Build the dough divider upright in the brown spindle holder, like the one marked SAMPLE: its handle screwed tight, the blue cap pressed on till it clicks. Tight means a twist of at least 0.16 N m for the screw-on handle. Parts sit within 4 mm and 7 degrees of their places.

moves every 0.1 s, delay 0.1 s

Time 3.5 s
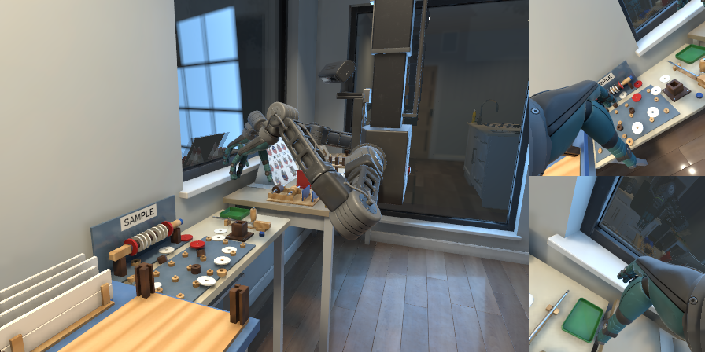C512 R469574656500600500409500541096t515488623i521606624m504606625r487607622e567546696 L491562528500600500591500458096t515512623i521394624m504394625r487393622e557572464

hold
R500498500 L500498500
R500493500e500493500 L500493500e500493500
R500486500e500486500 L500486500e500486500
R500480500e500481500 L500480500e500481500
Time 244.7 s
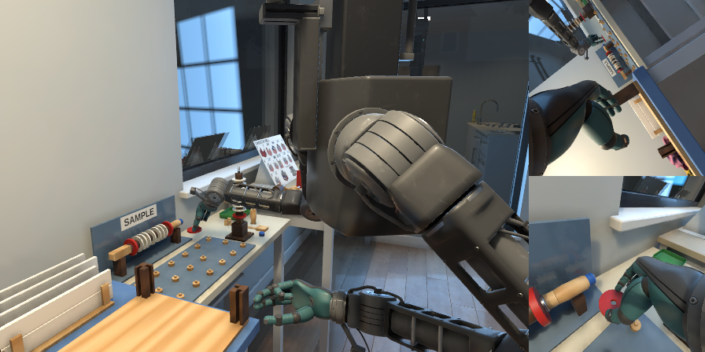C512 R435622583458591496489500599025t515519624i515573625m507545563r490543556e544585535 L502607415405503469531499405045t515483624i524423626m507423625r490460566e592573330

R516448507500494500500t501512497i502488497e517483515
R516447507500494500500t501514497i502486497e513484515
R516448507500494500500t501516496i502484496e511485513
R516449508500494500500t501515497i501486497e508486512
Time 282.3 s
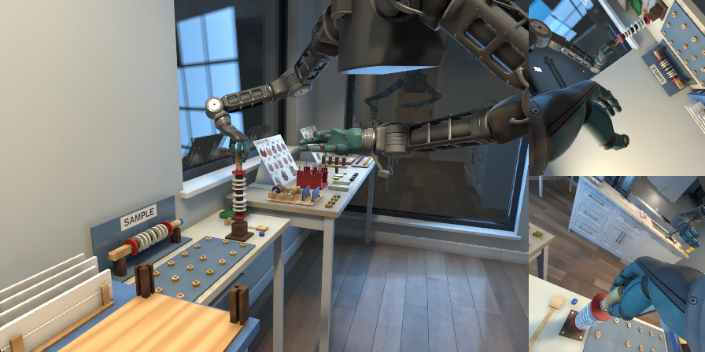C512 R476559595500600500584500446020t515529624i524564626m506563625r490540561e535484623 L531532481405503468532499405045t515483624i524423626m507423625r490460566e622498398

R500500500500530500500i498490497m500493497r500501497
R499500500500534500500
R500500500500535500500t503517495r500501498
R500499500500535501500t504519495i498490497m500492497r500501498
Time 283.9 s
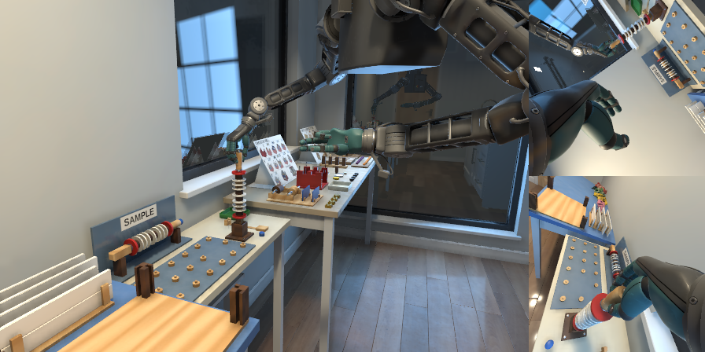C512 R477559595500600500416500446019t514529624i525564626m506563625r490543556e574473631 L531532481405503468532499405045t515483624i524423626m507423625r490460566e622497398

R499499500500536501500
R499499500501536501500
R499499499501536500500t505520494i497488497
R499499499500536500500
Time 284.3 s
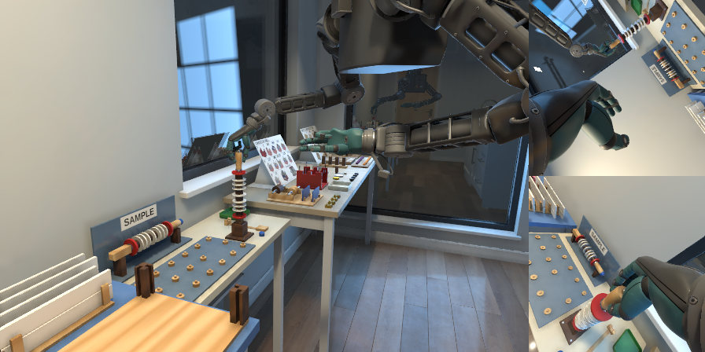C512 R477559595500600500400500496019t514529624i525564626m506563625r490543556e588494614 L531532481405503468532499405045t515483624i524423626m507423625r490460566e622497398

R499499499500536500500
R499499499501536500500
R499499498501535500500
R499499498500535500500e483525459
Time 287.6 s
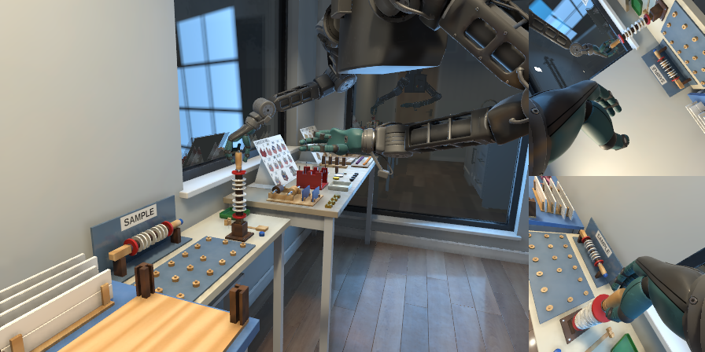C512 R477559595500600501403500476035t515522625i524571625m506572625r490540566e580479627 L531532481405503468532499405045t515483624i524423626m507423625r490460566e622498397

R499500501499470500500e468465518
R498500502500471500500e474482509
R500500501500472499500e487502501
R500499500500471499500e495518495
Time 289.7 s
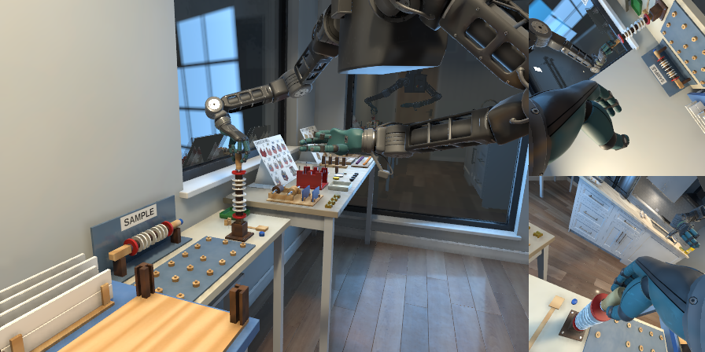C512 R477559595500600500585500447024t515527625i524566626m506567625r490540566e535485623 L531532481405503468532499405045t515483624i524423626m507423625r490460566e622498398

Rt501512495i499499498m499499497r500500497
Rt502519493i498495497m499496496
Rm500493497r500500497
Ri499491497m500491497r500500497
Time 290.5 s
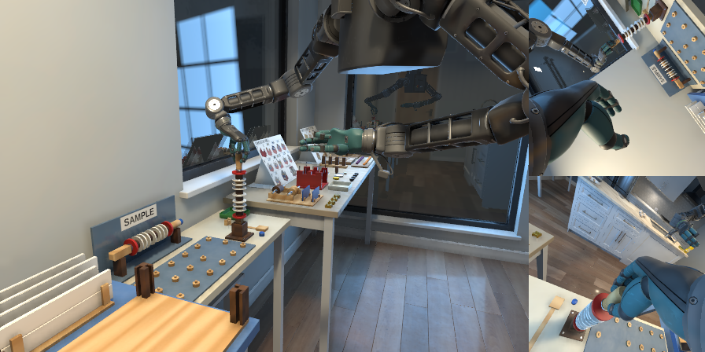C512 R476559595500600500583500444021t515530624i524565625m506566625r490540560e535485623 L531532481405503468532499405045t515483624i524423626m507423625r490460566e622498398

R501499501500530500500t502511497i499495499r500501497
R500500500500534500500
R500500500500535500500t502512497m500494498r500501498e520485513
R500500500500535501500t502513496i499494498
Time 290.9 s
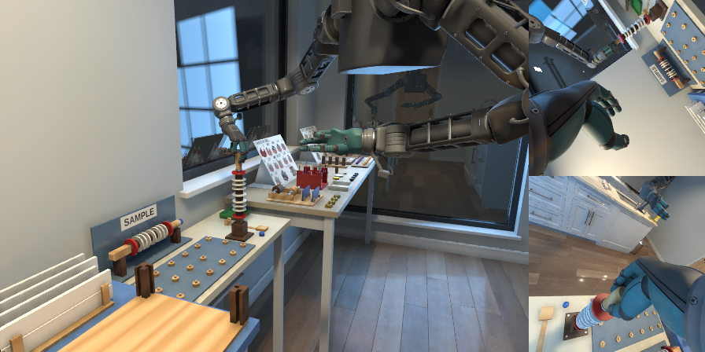C512 R477559595500600501550500413021t515529624i523565625m506566625r490542557e542482626 L531532481405503468532499405045t515483624i524423626m507423625r490460566e622498397

R500500500500536501500t502515496i499493498m499493497r500501499
R500500499500536501500t503517495i499492498m499492497
R500499499499535501500
R500499499499535501500
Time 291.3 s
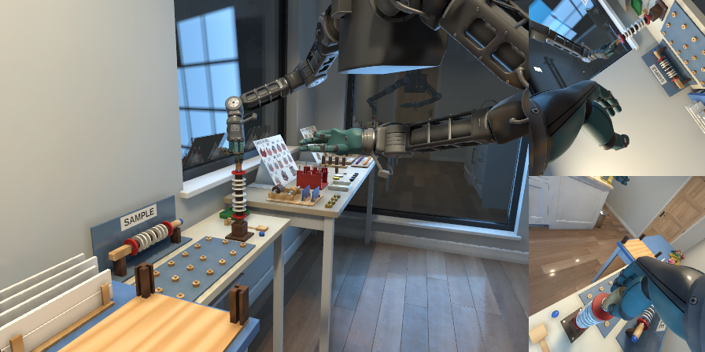C512 R477559595500600501499501400021t515530624i524565625m506566625r490543556e551474632 L531532481405503468532499405045t515483624i524423626m507423625r490460566e622498397

R499500499500535501500
R499500499500535501500
R500500500500535500500
R501500500500535500500e523497500
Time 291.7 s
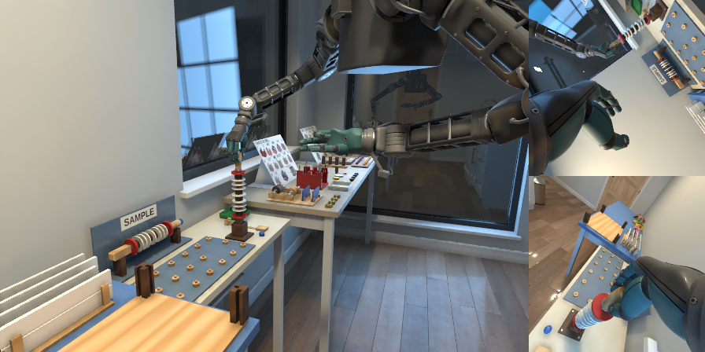C512 R477559595500600501448501414020t515530624i524565625m506566625r490543556e561467634 L531532481405503468532499405045t515483624i524423626m507423625r490460566e622498397

R500500499500534501500e529510495
R500500499499534501500e539530485
R500500500499535501500e544545474
R500500500500536500500e541552465
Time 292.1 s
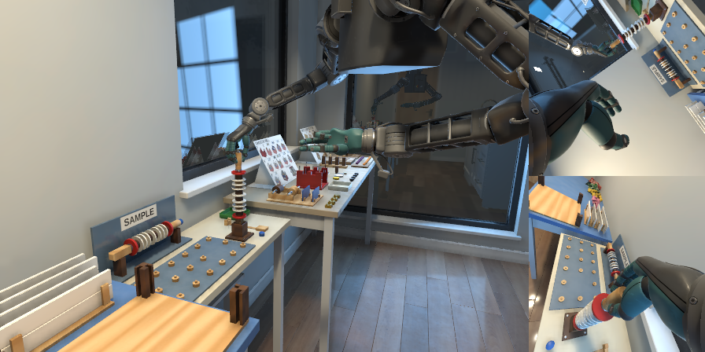C512 R477559595500600500413500450020t515530624i524565625m506566625r490543556e573472632 L531532481405503468532499405045t515483624i524423626m507423625r490460566e622498398

R500499500501536500500
R499499500501536500500
R499500500500536501500
R499500500500535501500
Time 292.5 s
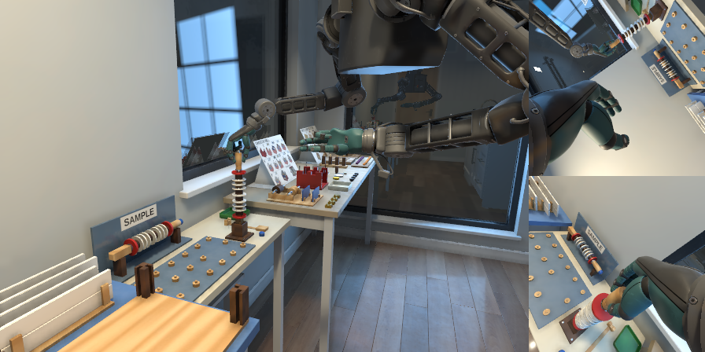C512 R477559596500600500400500502020t515530624i524565625m506566625r490543556e588493614 L531532481405503468532499405045t515483624i524423626m507423625r490460566e622498398

R500499499501535500500
R500499499501536499500
R499500499500536500500
R499499499500535500500e484524458
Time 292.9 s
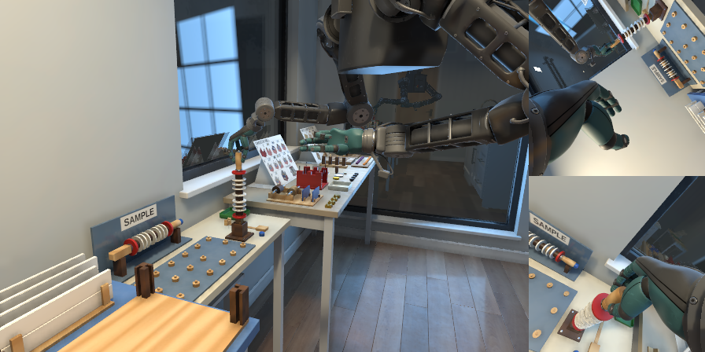C512 R477559596500600500415500552020t515530624i524565625m506566625r490543556e590511591 L531532481405503468532499405045t515483624i524423626m507423625r490460566e622498398

R499499499500535499500e479517473
R499499499501536499500e475513484
R499499499501536500500e472510492
R499499500500534500500e471509494
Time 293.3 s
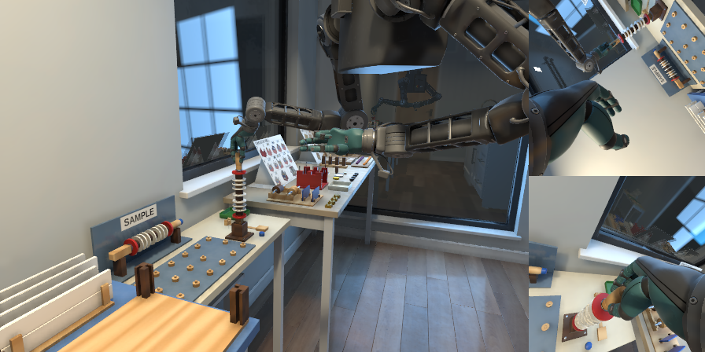C512 R477559595499600500453500588020t515530624i524565625m506566625r490543556e581519578 L531532481405503468532499405045t515483624i524423626m507423625r490460566e622497398

R499499500500522499500
Re491502499
hold
hold
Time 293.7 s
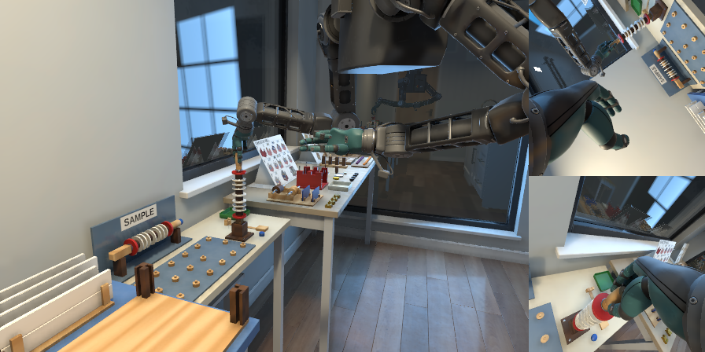C512 R476559595500600500478500597020t515530624i524565625m506566625r490543556e573521576 L531532481405503468532499405045t515483624i524423626m507423625r490460566e622497398

R500499500500500500500
hold
Rt502509498i499495499m500496499
R500499501t500501500i500499500m500499500
Rt500498500i500502500m500502500
Rt500496500i500504500m500504500
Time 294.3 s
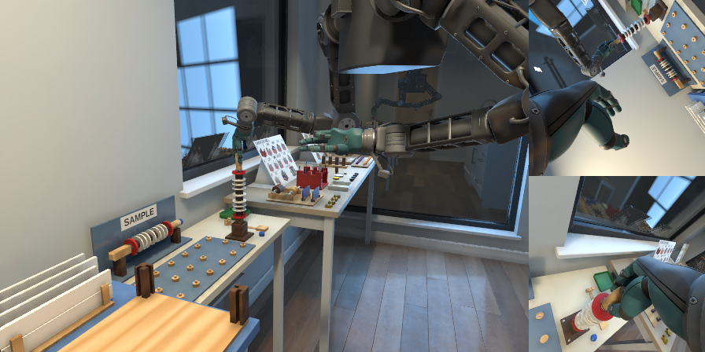C512 R477559595500600500477500597022t515529624i524565626m506566625r490543556e573521577 L531532481405503468532499405045t515483624i524423626m507423625r490460566e622497398

Rt500494500i500506500m500506500r500499502
Rm500504500r500499505
R500500500500495500500m500501500r500497506
R500500499500484500500r500498506
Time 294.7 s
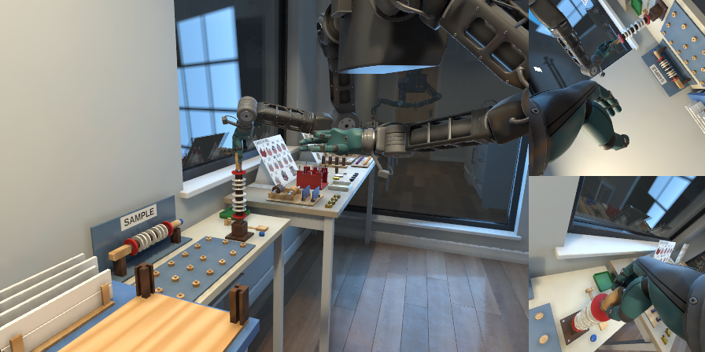C512 R477559595500600500478500597033t515523625i524571626m506572625r490542558e573521577 L531532481405503468532499405045t515483624i524423626m507423625r490460566e622497398

R500500500500470500500r500499505
R500501501500456499500r500500504e529473548
R500500500500448499500
R501499500500445500500e520450567
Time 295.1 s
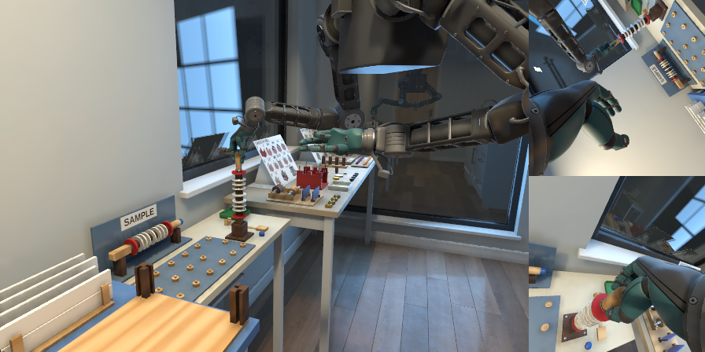C512 R476559595501600501440500580034t515522625i524572626m506571625r490540565e582515589 L531532481405503468532499405045t515483624i524423626m507423625r490460566e622497397

R500500499499446500500
R500499500499449500500
R499499500498453500500
R500499499498460500500e473442545
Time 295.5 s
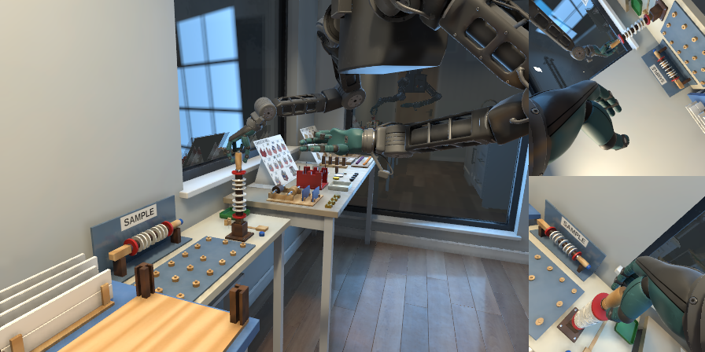C512 R477559595501600502401500514034t515522625i524572626m506571625r490540566e586492616 L531532481405503468532499405045t515483624i524423626m507423625r490460566e622498397

R499499500499466500500e473457529
R500500500499469500500e470460523
R499500501500470500500e469466518
R499500501500471500500e474480510
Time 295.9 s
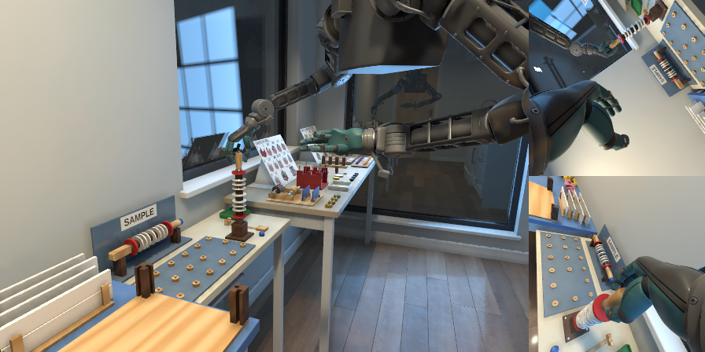C512 R477559595500600501408500460034t515522625i524572626m506571625r490540566e575471632 L531532481405503468532499405045t515483624i524423626m507423625r490460566e622497397

R500500500500471499500e486501501
R500500501500471499500e494518495
R500500500499465500500e489521494
R500500499499457500500
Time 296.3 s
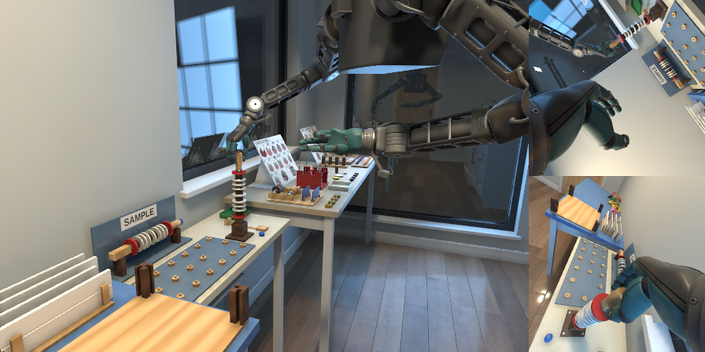C512 R477559596500600501433501426034t515522625i524572626m506571625r490540566e567469633 L531532481405503468532499405045t515483624i524423626m507423625r490460566e622498398

R499499500500453500500
R499499501500453500500
R500499502500454499500
R501500501501453499500
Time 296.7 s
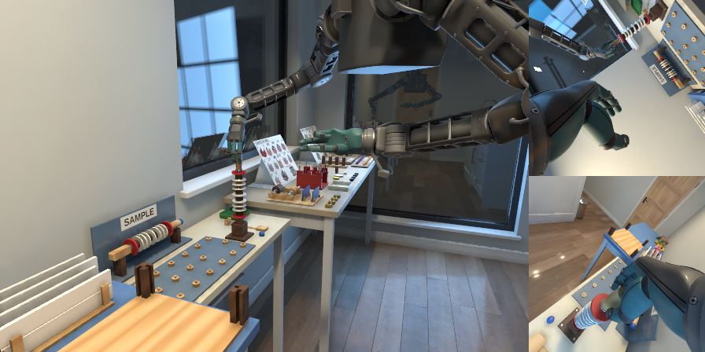C512 R476559595499600500494500400034t515522625i524572626m506571625r490540566e555475632 L531532481405503468532499405045t515483624i524423626m507423625r490460566e622498398

R500500501501450499500
R500501500501447499500
R500500500501447499500
R500500500501463499500
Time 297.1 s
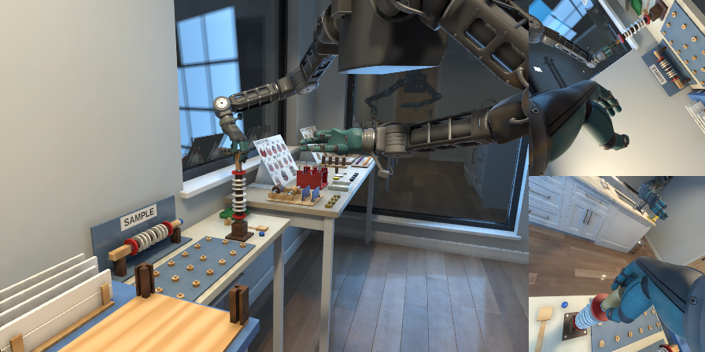C512 R477559595500600499563500422034t515522625i524572626m506571625r490540566e541483626 L531532481405503468532499405045t515483624i524423626m507423625r490460566e622498398

R500501501501485500500
R501501501501497500500
hold
Rt500504500i500495500m501497500
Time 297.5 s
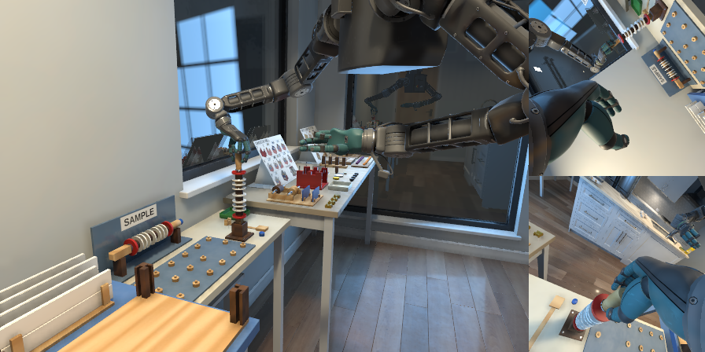C512 R477559595500600500585500447034t515522625i524572626m506571625r490540566e536485623 L531532481405503468532499405045t515483624i524423626m507423625r490460566e622498398

R500501499t500513500i500487500m501488500
Rt501505500i500495500m500496500
Rt501507498i499497499m500497499r500500499
Rt501513495i499497497m499496497r500500497
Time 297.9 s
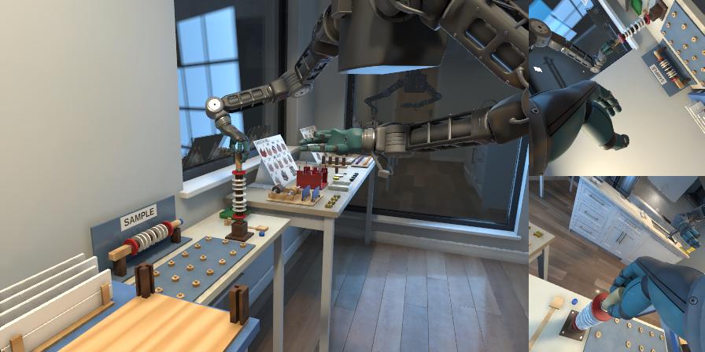C512 R477559595500600500585500447022t515527625i524564626m507565626r490540566e535485623 L531532481405503468532499405045t515483624i524423626m507423625r490460566e622498398

Rt502518494i499492497m500493496
Rm500492497r500500497
Ri499491498m500491497r500500497
Ri498492498
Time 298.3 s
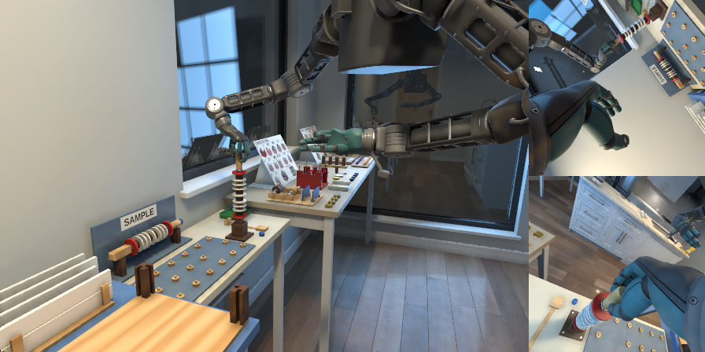C512 R477559595500600500585500447020t515530624i524564625m507566625r490540562e535485623 L531532481405503468532499405045t515483624i524423626m507423625r490460566e622498398

Rr500501497
R500500500500501500500t501516495m499492497r500501497
R500500500500509500500
R500499500500520500500r500501498
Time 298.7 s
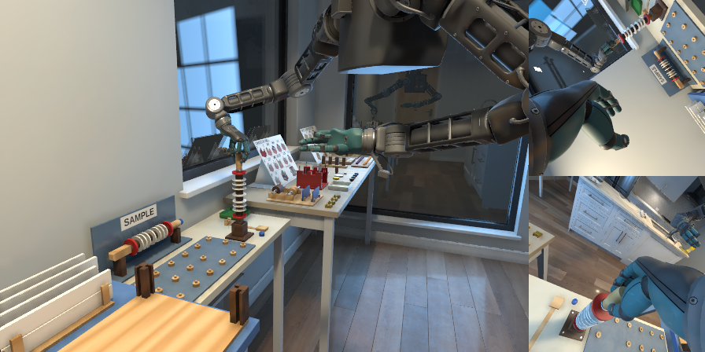C512 R477559595500600500584500445020t514530624i523564625m506565625r490541558e535485623 L531532481405503468532499405045t515483624i524423626m507423625r490460566e622498398

R501500500500529500500
R500500500500534501500
R500499500500535501500r500501499e520485514
R500500499500535500500
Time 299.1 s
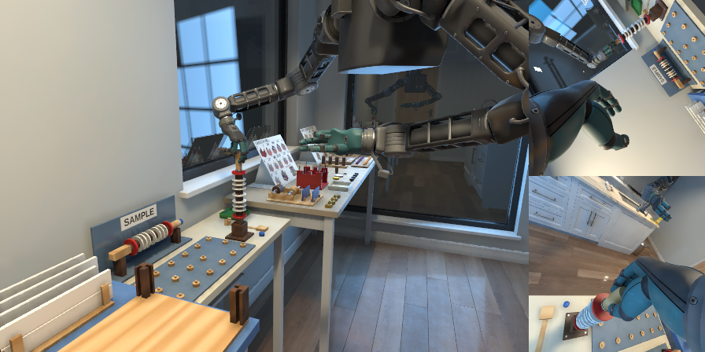C512 R477559595500600501552501415020t514530624i523564625m506565625r490542557e542483626 L531532481405503468532499405045t515483624i524423626m507423625r490460566e622498398

R500500500500535500500
R500499500500535501500
R500500500500535501500
R500500499499535501500
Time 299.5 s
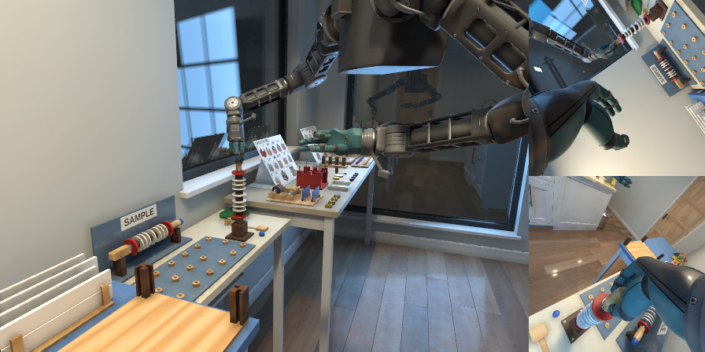C512 R477559595501600501502501400020t514530624i523564625m506565625r490543556e551475631 L531532481405503468532499405045t515483624i524423626m507423625r490460566e622498397

R500500499499535501500
R500500499500535501500
R500500499500535501500
R500500499500536501500
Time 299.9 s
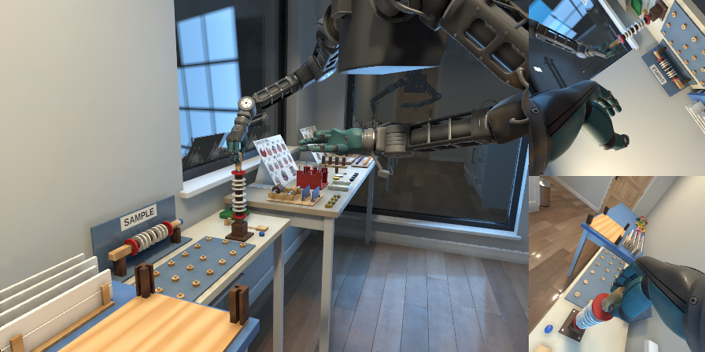C512 R477559595500600501451501413020t514530624i523564625m506565625r490543556e560468634 L531532481405503468532499405045t515483624i524423626m507423625r490460566e622498397

R500500499500535500500e526504497
R500500499500534500500e537527487
R500500499500534501500e545546474
R500500500500535501500
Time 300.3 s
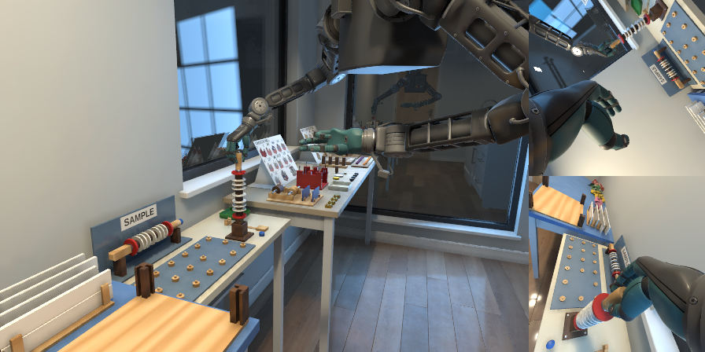C512 R477559595500600501414501448020t514530624i523564625m506565625r490543556e572471632 L531532481405503468532499405045t515483624i524423626m507423625r490460566e622498398

R500500500500536500500
R499499500500536500500
R499499499500536500500
R500500499501536500500
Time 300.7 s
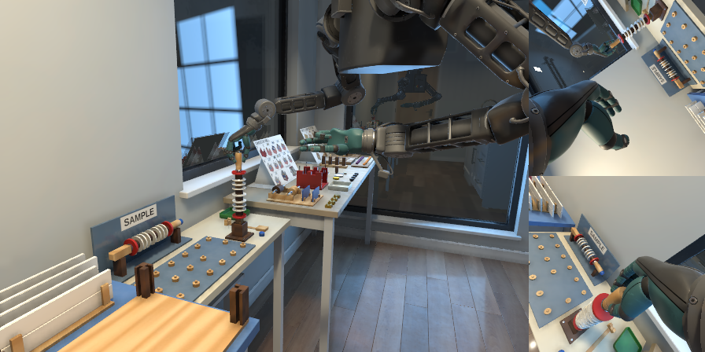C512 R477559595500600500400500499020t514530624i523564625m506565625r490543556e587492615 L531532481405503468532499405045t515483624i524423626m507423625r490460566e622497398

R500499500501536500500
R500499500500536500500
R499499499500536500500
R499499498501535500500e485528453
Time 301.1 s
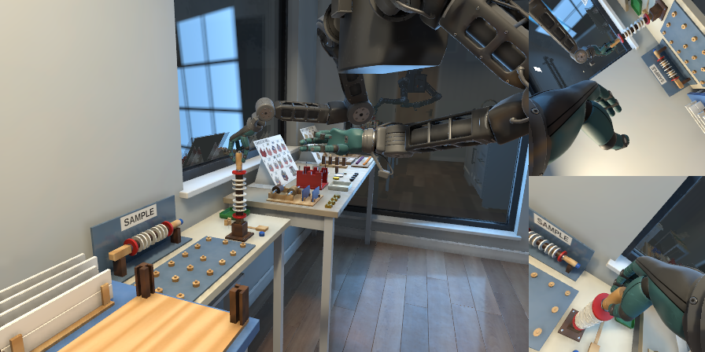C512 R477559596500600500413500550020t514530624i523564625m506565625r490543556e590510592 L531532481405503468532499405045t515483624i524423626m507423625r490460566e622497398

R499499498501535500500e480521467
R499499499500535500500e475513486
R499499499500536499500e471509496
R499499500500535499500e469509493
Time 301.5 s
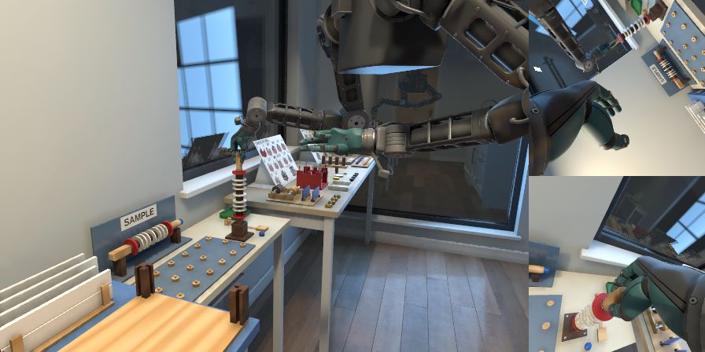C512 R477559595499600500450500587020t514530624i523564625m506565625r490543556e583519578 L531532481405503468532499405045t515483624i524423626m507423625r490460566e622498398

R499499499500525500500
R499499499500511500500
hold
hold
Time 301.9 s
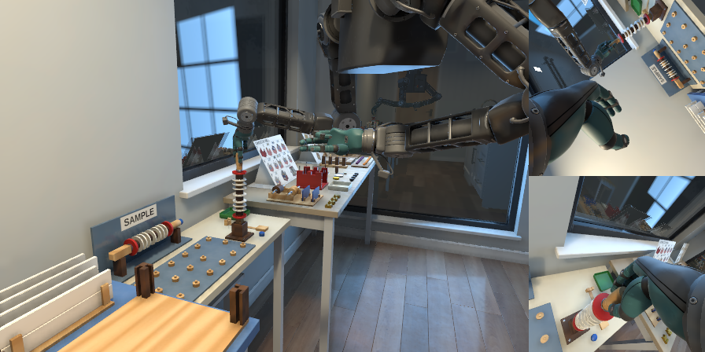C512 R477559595499600500478500598020t514530624i523564625m506566625r490543556e574521575 L531532481405503468532499405045t515483624i524423626m507423625r490460566e622497398

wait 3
R500498500
hold
R500498501
hold
hold
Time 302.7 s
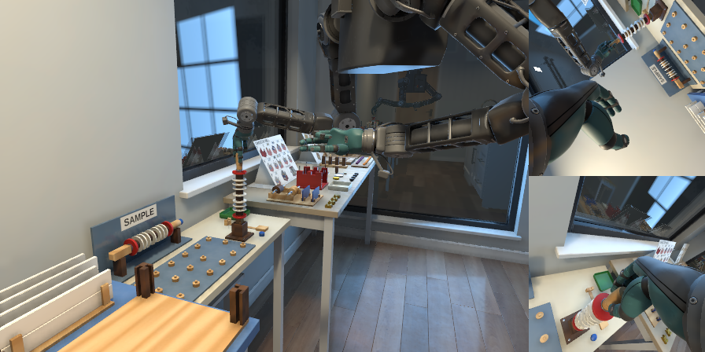C512 R477559595500600500478500597020t514530624i523564625m506566625r490543556e574521575 L531532481405503468532499405045t515483624i524423626m507423625r490460566e622497398

R499498500
Rt501510498i499495499m500494498
Rt500502500i500499500m500499500
Rt500499500i500501500m500502500
Rt500497500i500504500m500504500
Rt500496500i500505500m500505500
Rm500503500
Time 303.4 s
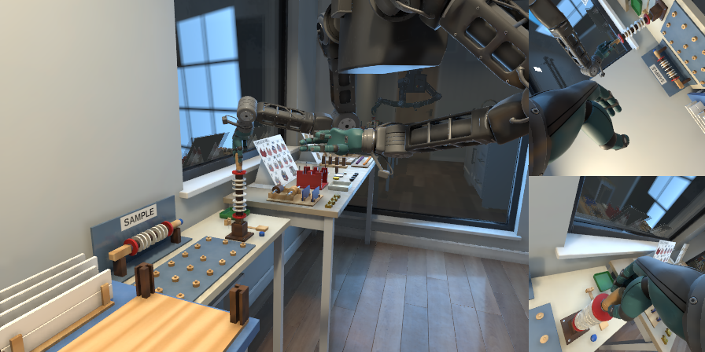C512 R476559595500600500478500597024t514528624i524566625m506568625r490543556e573521575 L531532481405503468532499405045t515483624i524423626m507423625r490460566e622497398

R501501500500497499500t501497500i500503500r500499503
R500500500500486499500t501498500r500498506e511494517
R500500500500473500500t501498500r500498506
R501500500500459500500m500501500r500499506e529475545
